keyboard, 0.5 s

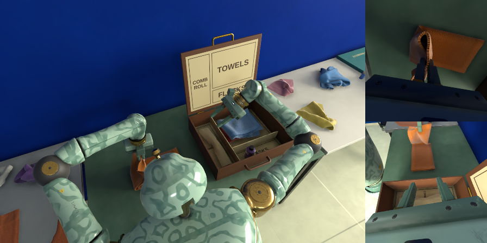R 120 712 624, -75 62 -24, -42 -16 89, 49. L -219 782 484, -9 100 -3, 93 10 35, 7. Base. Camera 924, -3 75 66, 100 5 0

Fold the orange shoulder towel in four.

R> d8 r1 w1 j1 L> d45 f9 w17 k1 j4
